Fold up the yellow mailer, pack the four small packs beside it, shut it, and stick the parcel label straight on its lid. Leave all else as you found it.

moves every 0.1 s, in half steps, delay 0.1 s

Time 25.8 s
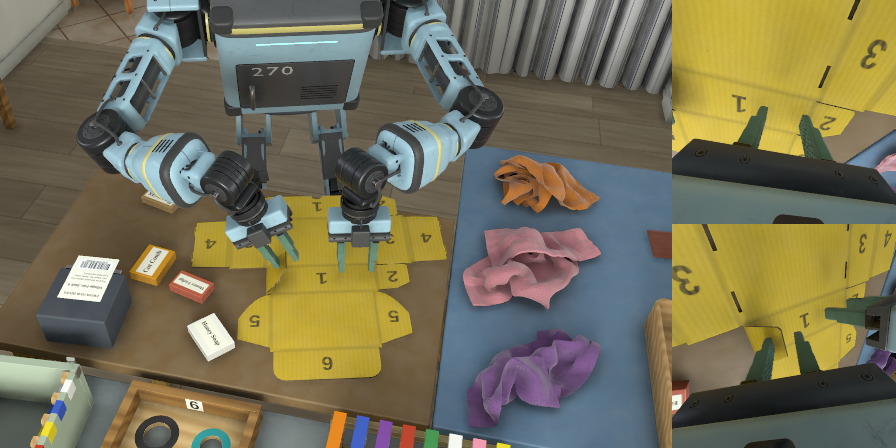C545 R481746476540591496591461513030e397712520 L515752478500599487600501506047e572706538

R500486503478442520514e514470491 L551488502507500504515
R494506506485438513500e508482494 L548488502507500504500
R493512507486436512515 L545488502506502506500
R494516509488434513500 L530494501504502504500
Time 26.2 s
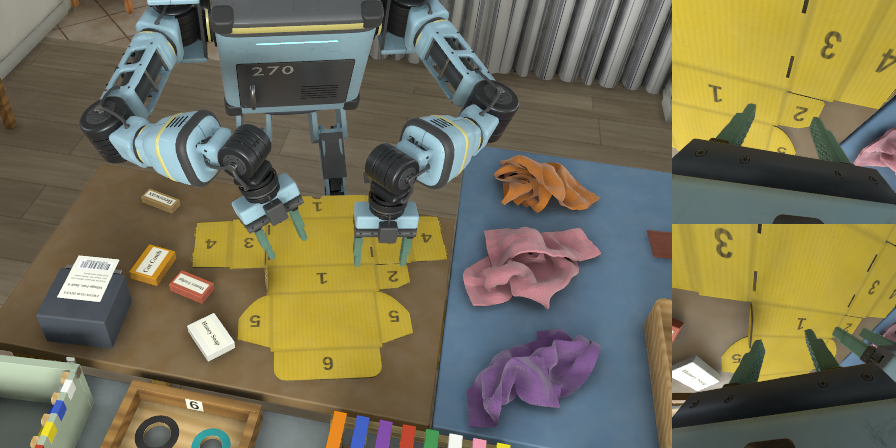C545 R481740477529596493581480556057e400704518 L526749479496600492600504507076e579705541

R496514507488432513514 L510498501
R494514506489434512500
R496518507487434510505
R499532507487434504500e500504500
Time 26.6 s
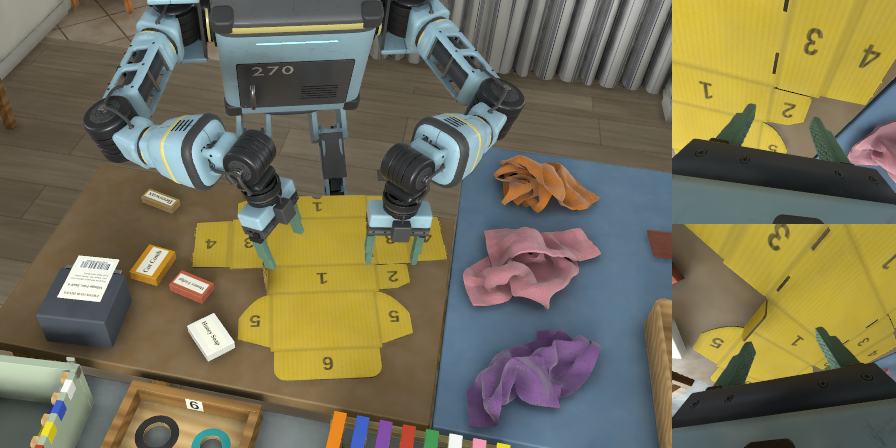C545 R480743478523597497549491587085e402703517 L530748479494600494600506506076e582704542

R500546506490438499500
R500552503494452494500
R500552503498468493500 L500500500
R501546501499484496500
